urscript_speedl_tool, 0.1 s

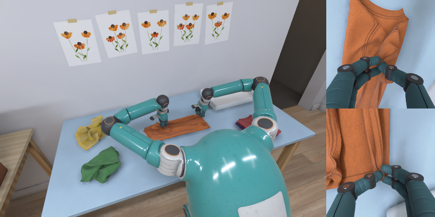R 215 804 976, -10 94 33, -28 -34 90, 0, tips 0 -4 141, 12 9 145, -12 9 145. L -54 760 842, -8 95 29, -46 -29 84, 0, tips 0 4 141, 12 -8 144, -12 -6 144. Base. Camera 843, -4 60 80, 100 6 0

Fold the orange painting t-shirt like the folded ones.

speedl(in_tool([0.004, -0.026, 0.027, -0.16, -0.04, 0.00]), a=5) # right
rq_move(255) # right
set_thumb([0.000, 0.000, 0.000]) # right
set_index([0.000, 0.000, 0.000]) # right
set_middle([0.000, 0.000, 0.000]) # right
speedl(in_tool([0.014, -0.065, 0.067, -0.18, -0.04, -0.31]), a=5) # left
rq_move(255) # left
set_thumb([0.000, 0.000, 0.000]) # left
set_index([0.000, 0.014, -0.002]) # left
set_middle([0.000, 0.000, 0.000]) # left
set_base([0.000, 0.000, 0.00])
